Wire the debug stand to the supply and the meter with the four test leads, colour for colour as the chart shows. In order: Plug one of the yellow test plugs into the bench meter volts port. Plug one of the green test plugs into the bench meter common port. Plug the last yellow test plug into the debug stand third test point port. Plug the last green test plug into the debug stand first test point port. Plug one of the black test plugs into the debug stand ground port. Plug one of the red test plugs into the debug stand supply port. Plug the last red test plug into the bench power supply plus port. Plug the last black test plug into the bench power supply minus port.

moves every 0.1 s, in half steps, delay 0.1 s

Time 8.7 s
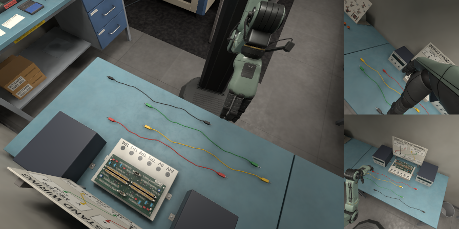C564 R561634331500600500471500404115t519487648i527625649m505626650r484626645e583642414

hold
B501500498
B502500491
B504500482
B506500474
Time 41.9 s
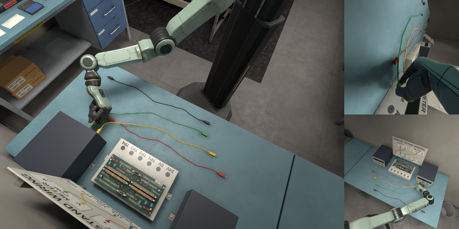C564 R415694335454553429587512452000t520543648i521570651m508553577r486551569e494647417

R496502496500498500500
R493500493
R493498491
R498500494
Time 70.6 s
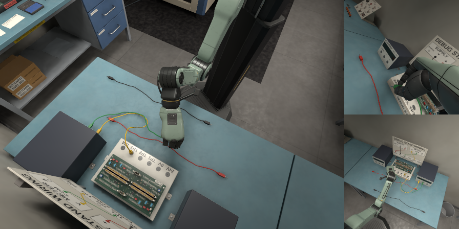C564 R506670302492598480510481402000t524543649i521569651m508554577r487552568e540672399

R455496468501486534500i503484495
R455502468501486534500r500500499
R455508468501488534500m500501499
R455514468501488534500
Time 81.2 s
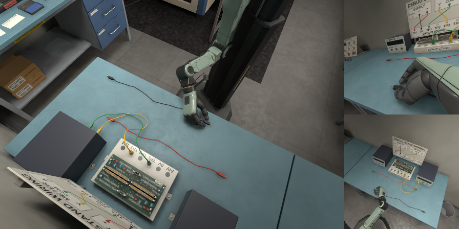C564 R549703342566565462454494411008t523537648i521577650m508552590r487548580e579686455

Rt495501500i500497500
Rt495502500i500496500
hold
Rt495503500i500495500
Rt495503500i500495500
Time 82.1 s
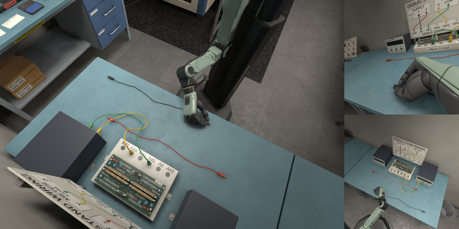C564 R549703342566564461454494412002t524541649i522571652m508552590r487548580e580686455

Rt495502499i500493498
Rt495506497i501489496m500500498r500500498
Rt496511496i502485494m500499496r500500496
R504512502t496514496i502484494
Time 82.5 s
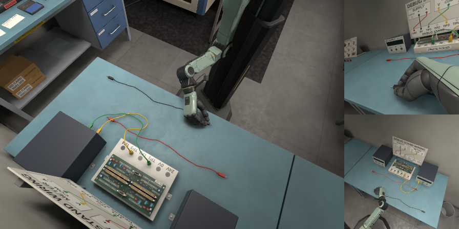C564 R549703342566564461454494412000t525541649i522568651m508552588r487548578e580686455

R504508502m500500496r500500496
R502500500m500500496r500500497
R502488500t497512496m500500496r500500497
R502474500m500500496r500501497
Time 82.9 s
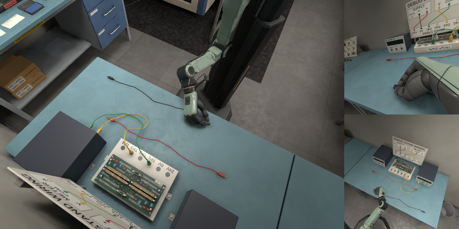C564 R550702342566565462454495411000t522542649i522568651m508552583r487549573e579687455

R500464502t499509497i502488496m500500496r500501497
R500468500t500506498i501492498m500500496r500501497
R500478500m500501498r500501498
R500488500m500502499r500501499
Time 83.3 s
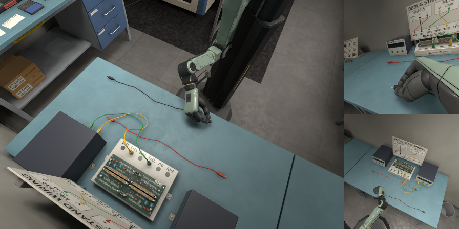C564 R550696342566565462454495411000t521541649i521568651m508552578r487550570e578687454

Rt501507498
hold
hold
R496496494
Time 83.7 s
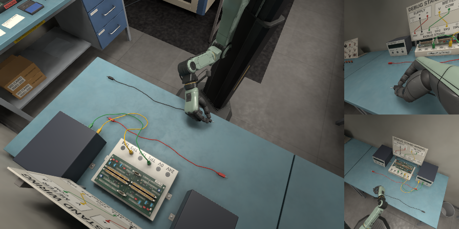C564 R550695342566565462454495411001t522541649i522568651m508554578r487550569e578687453

R489490489500498504500
R482480479501494514500
R475472470502490524500
R471466462502488530500
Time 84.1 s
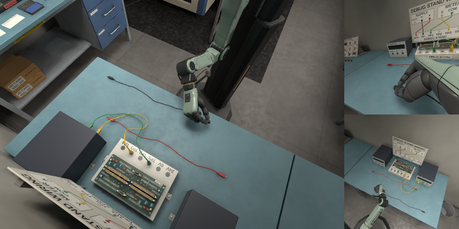C564 R547692339562570464457492410001t522541649i522568651m508554578r487550569e575687450

R466462457503486532500
R464460455501486534500
R464462455501486534500
R464464455503486534500
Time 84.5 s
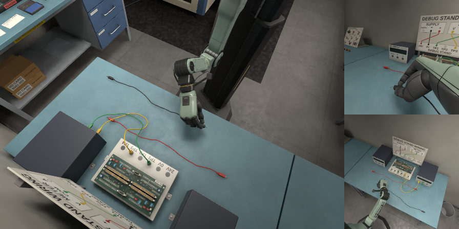C564 R537683328544585472472483406001t522541649i522568651m508554578r487550569e561686433

R464464455503486534500
R462466455501486534500
R462470453501486534500t501508498
R462472453501486534500
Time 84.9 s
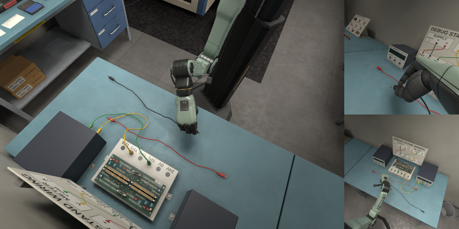C564 R528677318523595477487479403001t522541649i522568651m508554578r487550569e552682418

R462474453501486534500t502509498i502491497
R462476453501488534500t502511497i502489496m500500499r500501499
R462480453501488534500t502512497i502488496m500500498
R462484451501486534500t501513496i502487496r500501498
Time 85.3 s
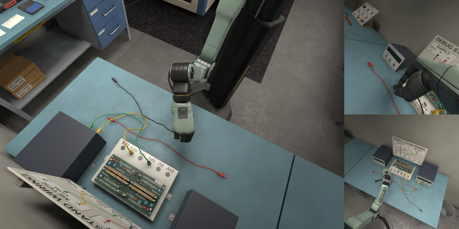C564 R520672309503598479501479402000t524541649i522568651m508554578r487551569e548678408

R460488451501486534500t501514495i502486495
R460494451501486534500
R460502451501486536500t500513496
R460506451501486536500
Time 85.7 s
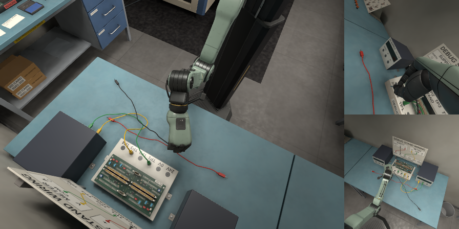C564 R510670298480596480517483403000t524542649i522567651m508554576r487552567e544673398

R460510451501486534500
R460516453501486534500
R462524455501488534500
R469532462499488534500
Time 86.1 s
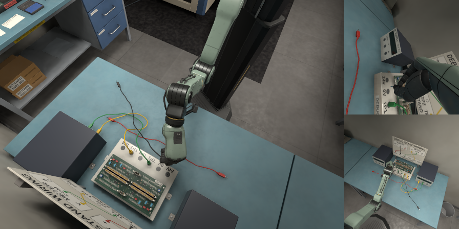C564 R499673286456587478532493406000t524541649i522567651m508554576r487552567e543668391

R478540474499486532500
R489542487500488526500
R498536496499494516500
R502526500499498508500t500512496i502489496
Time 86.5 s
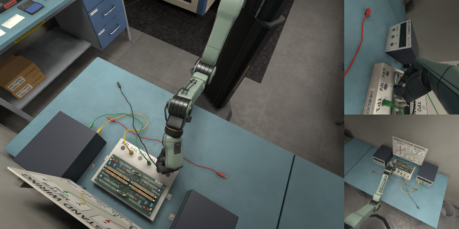C564 R495681282442577474540500409000t524541649i522567651m508554576r487552567e546670393

R502518502t499508498i501492498
Rt499507498i501493498r500500501
Rm500500501r500499502
Rt499506498m500500502
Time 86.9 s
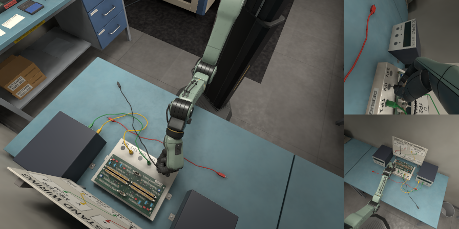C564 R495683282441576474541500409000t524541649i521568651m508554576r487552568e546671394

R500500500
hold
R498500500502500502500
R498502500504500502500
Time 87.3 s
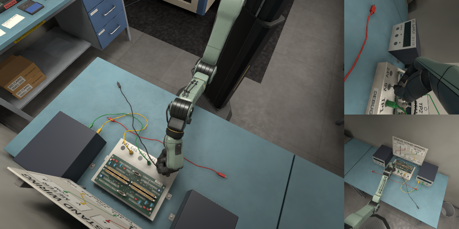C564 R495683282441576474541501409001t524541649i522568651m508554578r487551569e546671394

R500502500504500502500
R500502500504500502500
R500502500
R500504500
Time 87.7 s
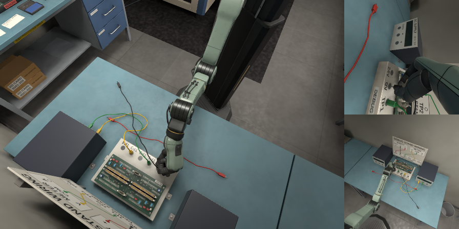C564 R495684282440576476541504409001t524541649i522568651m508554578r487551569e546670393

R500508500
R500510500
R500508500
R500508502
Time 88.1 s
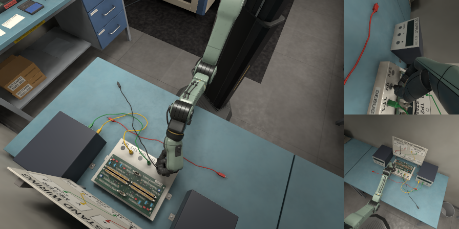C564 R495685282440576476541504409001t523541649i522568651m508554578r487551569e546670393

Rt500508498r500500501
Rt500509498i501491497r499500500
Rt500510498i501490497m500500499r500501499
Rt501511497i502488496m500500498r500501498
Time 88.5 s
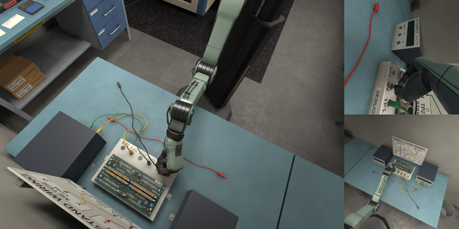C564 R495686282440576476541504409000t523541649i522568651m508554578r486551569e547671394

Rt501515495i503484494m500500499r500500499
R500508500t502524491i505475490
R500512502t503530488i506469486
R498516504
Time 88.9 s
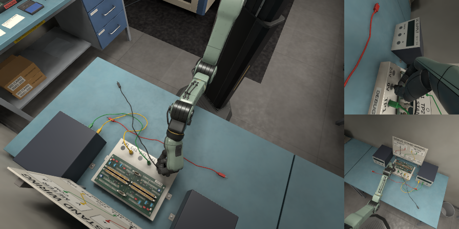C564 R495686282440576476541504409000t524543648i522568651m508554577r486551568e547671394

R496522504m500500499
R497526506r500501499
R495530508
R493532507
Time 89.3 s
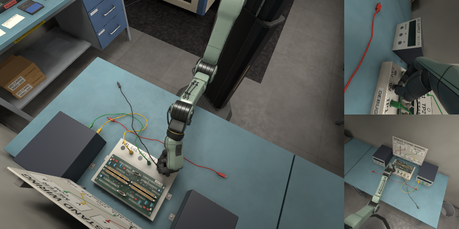C564 R495688283440576475541503409000t523543648i522568651m508554576r486552567e547672395

R490530503t500528488i506467485
R490526503
R488526503
hold
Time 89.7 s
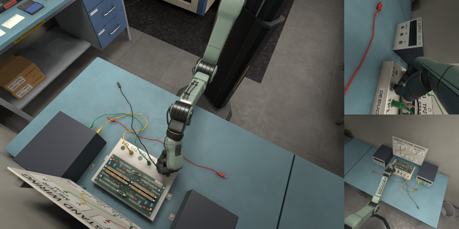C564 R495689282440576475541502409000t522544648i522568651m508554576r486552567e547672395

R488526503
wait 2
R492516503
R494506500
R498502500
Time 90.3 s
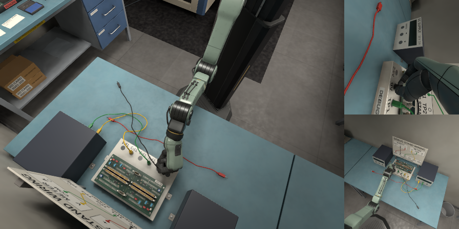C564 R495689282440576475541503409000t523544648i522569651m508554576r486552567e547672395

R498498500t500521492i504474490
R498498500502500500500t499508498i501491498
Rt499500500i499500500
Ri497501499
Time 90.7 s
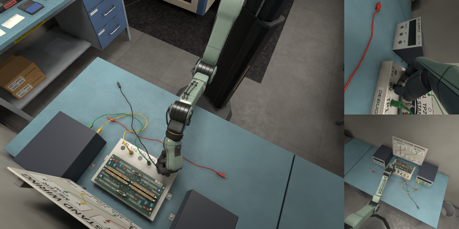C564 R495688282440577476541503409000t524543649i524569652m508554576r486552567e547671394

Rt499500499i499501499
Rt499500499
Rt499497500i499502500
Rt498493500i499507499m500499503r500498503
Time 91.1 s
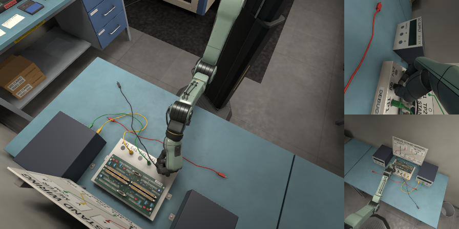C564 R494688282440577477541504409002t523542648i522572651m508554576r486552567e547671394

Rt497491500i498508498m500500505r500497507
Rt497495500i499505499m500497507r501497508
Rt498499500i500501500m500499508r500498507
R504496502t499502500m500501505r500500505
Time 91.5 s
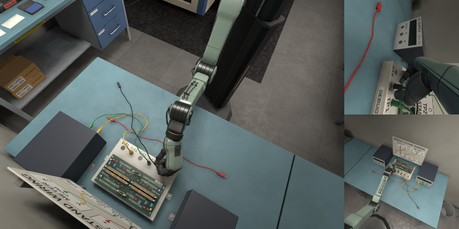C564 R494688282440577477541504409012t520534648i520579650m508551584r487548576e547671394

R508490503i500498500m499502504r500500504
R512484505500500498500m499500503
R519478506500502496500m500500503
R527474508499506488500m500500502
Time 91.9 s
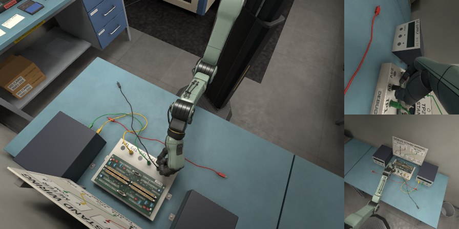C564 R497685283441577476541503409010t520536648i521577650m508552588r487548579e547671394

R533476505498510478500
R536482503498514470500m500500501
R538490503497516466500
R540494501495516466500
